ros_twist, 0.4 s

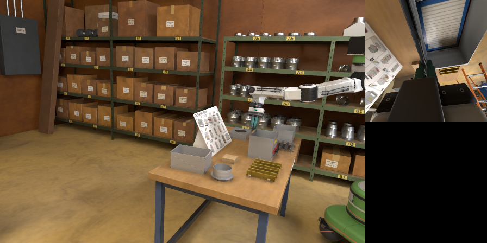R 862 -283 194, 24 24 -94, -70 71 0, 9. Base. Camera 1842 1213 604, -30 -93 -22, -95 30 4

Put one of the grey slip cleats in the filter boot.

twist: {linear: {x: 0.025, y: 0.017, z: -0.013}, angular: {x: 0.00, y: 0.00, z: -0.02}}
gripper: {position: 0.000}
cmd_vel: {linear: {x: 0.000, y: 0.000}, angular: {z: 0.000}}
